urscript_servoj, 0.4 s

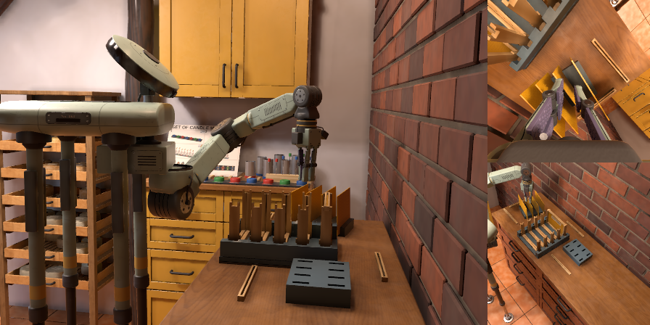R joints -64 119 63 97 55 109 -80, 641 38 180, 0 -1 -100, -55 84 -1, 19. Torso joints 612. Base. Camera 439 -1553 411, 1 99 -12, 100 0 2
servoj([-1.1112, 2.0743, 1.1031, 1.6944, 0.9672, 1.9024, -1.3921])
rq_move(215)
set_torso([0.612])
set_base([0.000, 0.000, 0.0000])

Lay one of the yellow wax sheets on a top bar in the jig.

servoj([-0.9636, 2.1151, 1.3120, 1.4399, 1.0435, 1.8293, -1.5986])
set_base([0.000, 0.000, -0.0001])
